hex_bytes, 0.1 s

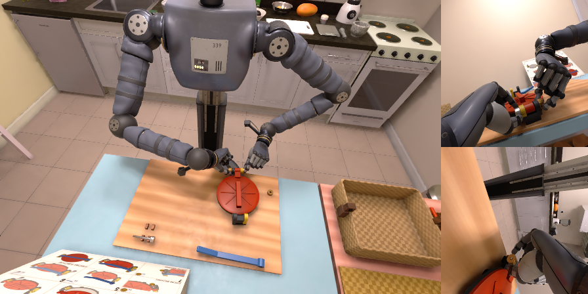R 71 725 479, 64 76 -12, 1 15 99, 11, tips 13 29 123, 15 65 125, 7 45 63, -10 43 56, -22 42 51. L 143 724 482, -50 62 -60, 0 70 72, 6, tips 15 -32 124, 16 -61 125, 6 -45 63, -10 -43 56, -22 -42 51. Camera 770, 4 77 63, 100 -5 0

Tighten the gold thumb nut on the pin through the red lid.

7FC8048078E380573FE23800800800800800800800800800800800800800800800800800800800800800FFF800800800800800800800800800800800800800800800
